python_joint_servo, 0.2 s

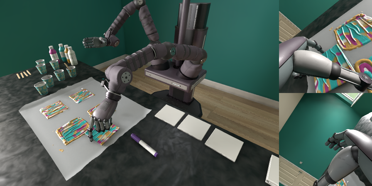R joints 36 0 -5 123 118 65 -61, 549 -339 236, 68 72 16, 71 -69 10, 114, tips 15 -24 137, 21 109 141, 4 109 141, -13 110 136, -28 111 118. L joints -20 70 -32 34 -1 41 18, 880 149 10, 8 0 -100, -99 -12 -8, 93, tips 90 36 107, 15 -110 140, 7 -35 80, -9 -32 71, -22 -32 63. Torso joints 275. Camera 1087 572 502, -60 -57 -57, -67 74 -3
right.servo_j([0.626, 0.001, -0.095, 2.154, 2.064, 1.139, -1.072])
right.gripper.move(0.114)
right.move_thumb(0.015, -0.024, 0.137)
right.move_index(0.021, 0.109, 0.141)
right.move_middle(0.004, 0.109, 0.141)
right.move_ring(-0.013, 0.110, 0.136)
right.move_little(-0.028, 0.111, 0.118)
left.servo_j([-0.349, 1.229, -0.559, 0.592, -0.022, 0.718, 0.322])
left.gripper.move(0.093)
left.move_thumb(0.090, 0.036, 0.107)
left.move_index(0.015, -0.110, 0.140)
left.move_middle(0.007, -0.035, 0.080)
left.move_ring(-0.009, -0.032, 0.071)
left.move_little(-0.022, -0.032, 0.063)
torso.move(0.275)

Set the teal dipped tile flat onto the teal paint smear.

left.servo_j([-0.364, 1.210, -0.554, 0.604, -0.029, 0.791, 0.314])
left.move_index(0.015, -0.109, 0.141)
left.move_little(-0.022, -0.031, 0.063)
